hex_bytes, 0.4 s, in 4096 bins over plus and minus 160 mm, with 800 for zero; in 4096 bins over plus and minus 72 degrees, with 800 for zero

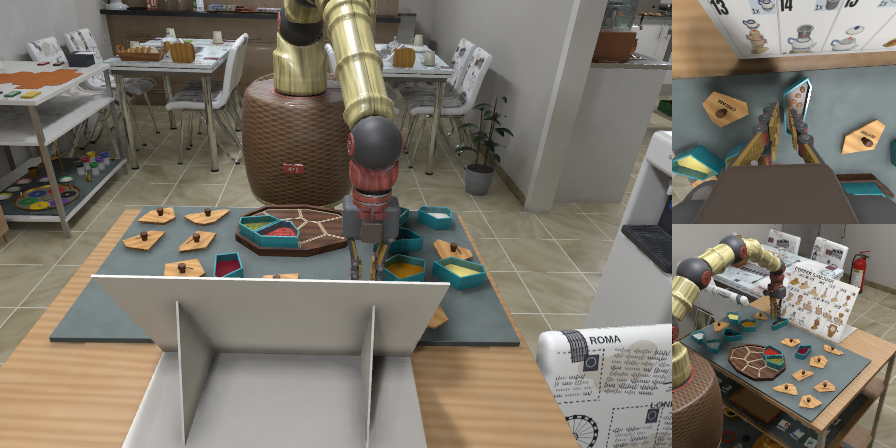R 67 525 706, 0 100 1, -100 0 0, 15. Base. Camera 599, 1 48 87, 100 -3 0

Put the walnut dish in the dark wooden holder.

7FD806819800800800E2E800800800
